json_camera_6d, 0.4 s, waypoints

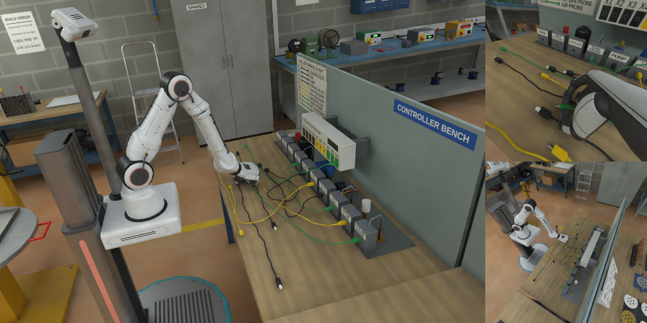R 12 110 1737, -9 62 78, 90 -28 32, 0, tips 25 53 154, 32 81 157, 9 63 90, -14 59 81, -31 59 73. Base. Camera 912, -11 -88 -47
{"arm": {"position": [0.012, 0.110, 1.737], "rotation": [-0.421, -0.731, 0.536, 0.903, -0.283, 0.324], "gripper": 0.000, "thumb": [0.025, 0.053, 0.154], "index": [0.032, 0.081, 0.157], "middle": [0.009, 0.063, 0.090], "ring": [-0.014, 0.059, 0.081], "little": [-0.031, 0.059, 0.073]}, "base": [0.000, 0.000, 0.000]}

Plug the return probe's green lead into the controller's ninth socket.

{"arm": {"position": [0.011, 0.088, 1.723], "rotation": [-0.414, -0.738, 0.533, 0.908, -0.291, 0.302], "gripper": 0.000, "thumb": [0.026, 0.064, 0.149], "index": [0.028, 0.070, 0.151], "middle": [0.009, 0.065, 0.087], "ring": [-0.015, 0.062, 0.078], "little": [-0.031, 0.061, 0.071]}, "base": [0.000, 0.000, 0.000]}
